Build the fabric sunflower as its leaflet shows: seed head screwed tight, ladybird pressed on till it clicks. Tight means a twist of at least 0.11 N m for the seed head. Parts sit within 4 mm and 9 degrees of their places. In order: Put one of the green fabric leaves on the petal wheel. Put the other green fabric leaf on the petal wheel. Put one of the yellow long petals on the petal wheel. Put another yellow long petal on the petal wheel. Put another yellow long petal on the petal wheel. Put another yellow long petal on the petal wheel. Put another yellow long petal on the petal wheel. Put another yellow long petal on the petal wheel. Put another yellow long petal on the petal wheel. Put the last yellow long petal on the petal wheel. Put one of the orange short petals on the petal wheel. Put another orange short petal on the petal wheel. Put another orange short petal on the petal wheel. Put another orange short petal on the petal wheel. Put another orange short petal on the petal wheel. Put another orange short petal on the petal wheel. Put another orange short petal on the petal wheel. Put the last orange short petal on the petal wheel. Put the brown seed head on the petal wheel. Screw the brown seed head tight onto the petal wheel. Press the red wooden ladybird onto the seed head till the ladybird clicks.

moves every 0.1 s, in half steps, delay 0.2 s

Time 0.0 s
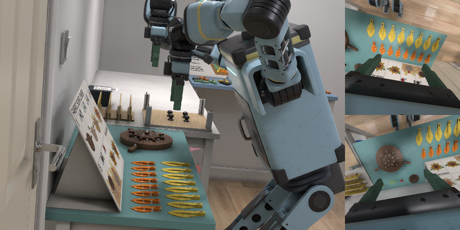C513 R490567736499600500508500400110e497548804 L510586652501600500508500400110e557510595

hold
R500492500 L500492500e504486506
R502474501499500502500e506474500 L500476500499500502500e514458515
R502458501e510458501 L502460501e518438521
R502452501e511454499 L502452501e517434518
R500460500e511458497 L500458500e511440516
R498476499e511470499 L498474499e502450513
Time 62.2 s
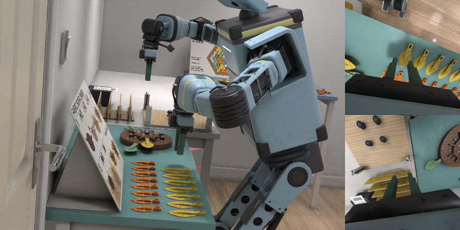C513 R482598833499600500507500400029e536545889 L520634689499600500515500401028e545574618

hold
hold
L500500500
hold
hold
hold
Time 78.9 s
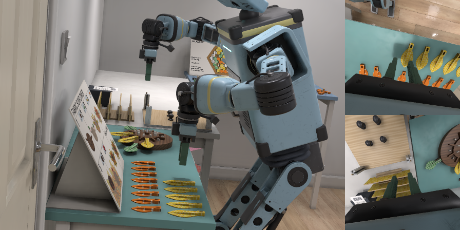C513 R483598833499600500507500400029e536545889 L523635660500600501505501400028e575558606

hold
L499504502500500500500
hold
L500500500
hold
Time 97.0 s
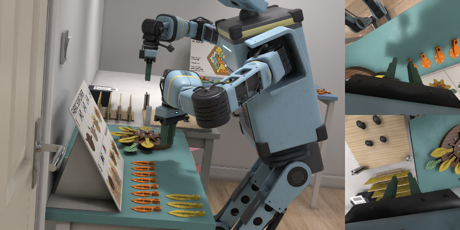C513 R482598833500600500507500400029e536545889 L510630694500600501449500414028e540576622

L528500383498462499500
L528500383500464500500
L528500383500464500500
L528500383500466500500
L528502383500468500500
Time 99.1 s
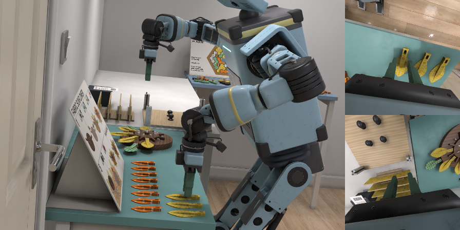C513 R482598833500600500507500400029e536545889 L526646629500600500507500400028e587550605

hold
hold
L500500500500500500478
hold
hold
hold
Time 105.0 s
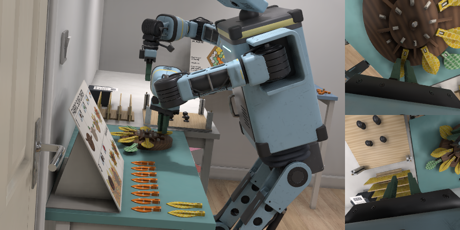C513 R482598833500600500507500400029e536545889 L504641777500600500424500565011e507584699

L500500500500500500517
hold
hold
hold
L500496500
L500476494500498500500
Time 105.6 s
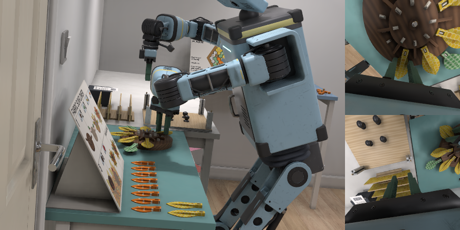C513 R482598833500600500507500400029e536545889 L504641777500600500424500565028e507584699

L503456478500494500500
L508452437500480500500
L515464399498468499500
L517480379500460500500
L518494375500454500500
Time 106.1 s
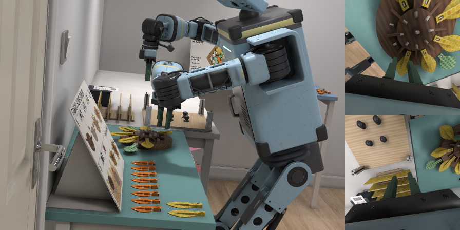C513 R482598833499600500507500400029e536545889 L505633771500600501420500560028e505581693

L516500375498450499500
L516502375499448497500
L517502373501446498500e552498376
L519502374500444500500e562490377
L518502375498440499500
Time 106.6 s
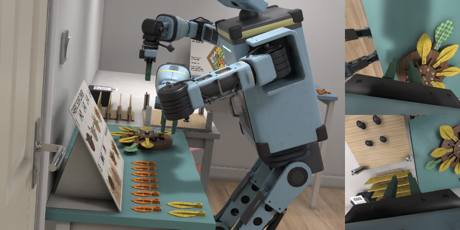C513 R482598833500600500507500400029e536545889 L510630734500600501401500515028e515584653

L518502375499440497500
L516500377501440498500
L516500377500440500500
L518500377498440499500
L518500377498440499500
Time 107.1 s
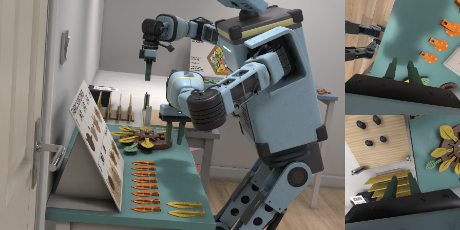C513 R482598833500600500507500400029e536545889 L515630699500600501409500459028e540578622

L518500377500440500500
L518500377500442500500
L516500375500444500500
L516500375500444500500
L516500377500448500500
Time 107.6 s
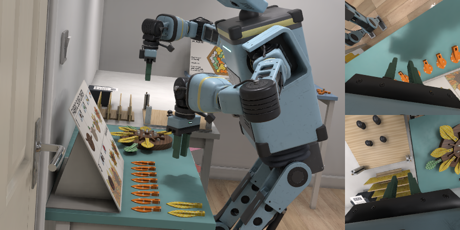C513 R482598833500600500507500400029e536545889 L520631665500600500445500416028e573560606

L516500377500452500500
L516500375500454500500
L515504379500458500500e551466506
L515520391500468500500
L511534411499476502500
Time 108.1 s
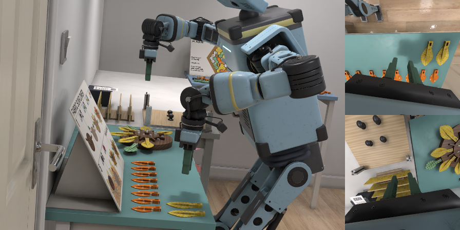C513 R482598833500600500507500400029e536545889 L525631631500600500490500400028e592544606

L508542446
L503538480
L501522498498500499500
L497506501
L500500500500500500500
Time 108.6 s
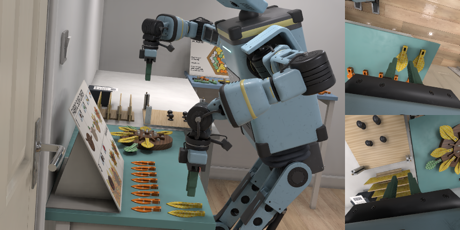C513 R482598833500600500507500400029e536545889 L527640615500600500505500400028e593544606

L500500500
hold
hold
L500502500
L500516500500502500500
L500530500500504500500
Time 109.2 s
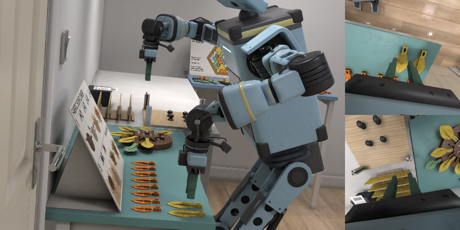C513 R482598833500600500507500400029e536545889 L527640615500600500505500400028e593545606

L500532500
L500524500
L500512500
hold
hold
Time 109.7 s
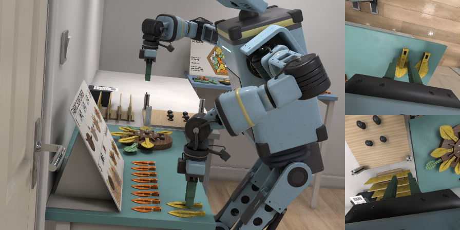C513 R482598833500600500507500400029e536545889 L527646615500600500503500400028e590547606

L500500500500500500478
hold
hold
hold
L500496500
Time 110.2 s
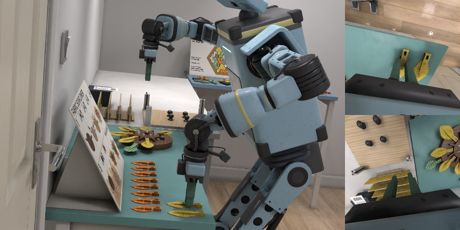C513 R482598833500600500507500400029e536545889 L527647615500600500503500400012e590547606

L500474500500502500500
L501446504500506500500
L499424529500524500500
L495418559500544500500
L494442589499556497500
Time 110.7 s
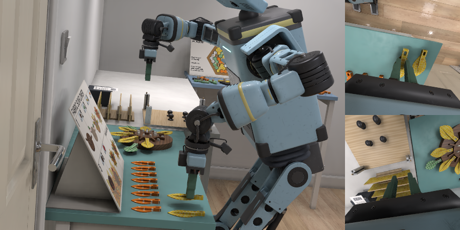C513 R482598833500600500507500400029e536545889 L527636617499600500495500400011e594543606

L489474608499562497500
L488494618500566500500
L488500618500570500500
L489500616500572500500
L489500614501574498500
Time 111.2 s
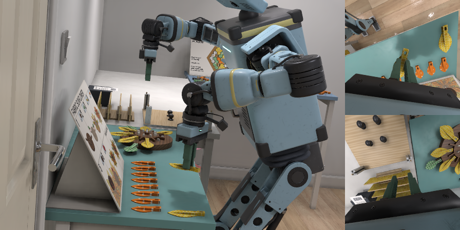C513 R482598833500600500507500400029e536545889 L524628646500600500439500421011e585549605

L488502612501576498500e407564513
L488502612500576500500
L488500612500578500500
L490502613500578500500
L488500612500576500500
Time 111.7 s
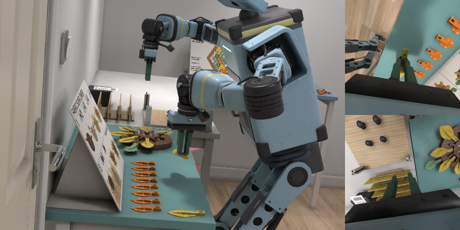C513 R482598833500600500507500400029e536545889 L521628674500600500403500474011e565564608

L488500612500576500500e387546574
L488500612500576500500
L488500612500576500500
L487500614500576500500
L489500616502574501500
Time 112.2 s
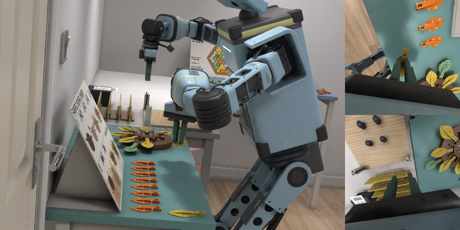C513 R482598833500600500507500400029e536545889 L518628705500600500411500547011e534579627

L488500618502570501500
L488498618500566500500
L489498621500564500500
L487502620502558501500
L489514610502546501500
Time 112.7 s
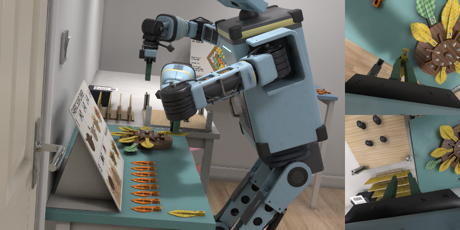C513 R482598833500600500507500400029e536545889 L514628741500600499466501594011e509582664

L491524596502534501500
L494532563502518501500
L497536528
L497524508
hold
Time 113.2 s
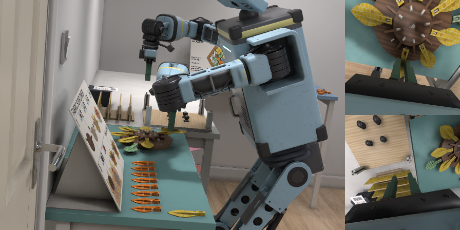C513 R482598833500600500507500400029e536545889 L512635762500600500493500600011e506584685

hold
hold
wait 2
L500504500
L500508500
L502510501
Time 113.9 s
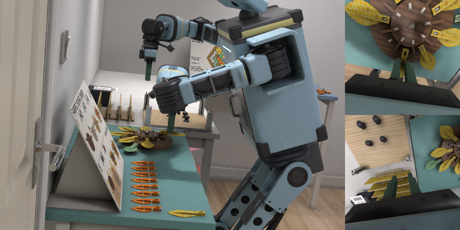C513 R482598833500600500507500400029e536545889 L512636762500600500492500600011e506584685

L501512498
L500512500
L500512500
L500510500
L500510500
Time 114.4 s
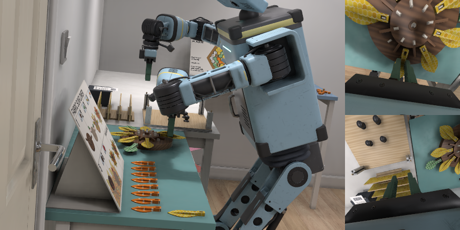C513 R482598833500600500507500400029e536545889 L512639762500600500492500600011e507585685

L500510500
hold
L500504500
hold
hold
L500500500
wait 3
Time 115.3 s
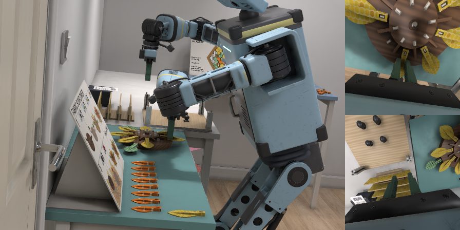C513 R482598833500600500507500400029e536545889 L512640762500600500492500600011e507586685

L500500500500500500517
hold
hold
hold
L501492498
L501472492500498500500
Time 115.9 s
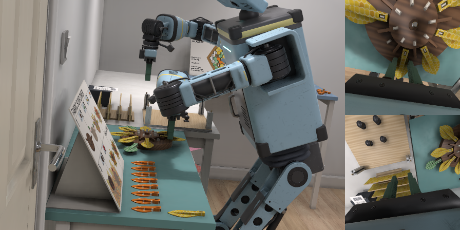C513 R482598833500600500507500400029e536545889 L512640762500600500492500600028e507586685

L501456471500490500500
L506456430500472500500
L511468398500456500500
L511484384500446500500
L512496382498442499500
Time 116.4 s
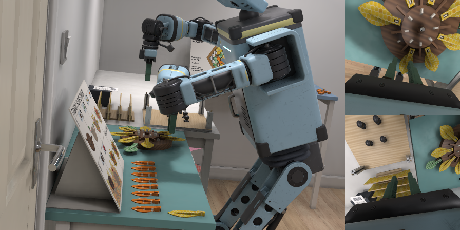C513 R482598833500600500507500400029e536545889 L513632752500600500478500598028e508584671

L513500384499438497500
L513500384501434498500
L511502384500430500500
L511502386498430499500
L512500388498428499500
